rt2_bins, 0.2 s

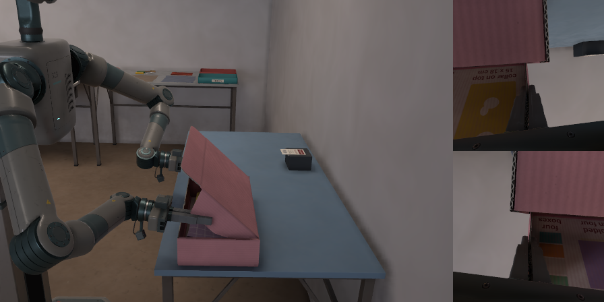R 596 -214 152, 99 -5 -12, 6 100 7, 3. L 596 219 150, 99 6 -12, -7 99 -8, 3. Base. Camera 620 -1260 752, 2 94 -34, 100 -1 3

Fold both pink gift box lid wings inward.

0 126 128 120 128 115 128 247 125 128 120 129 115 128 247 128 128 128
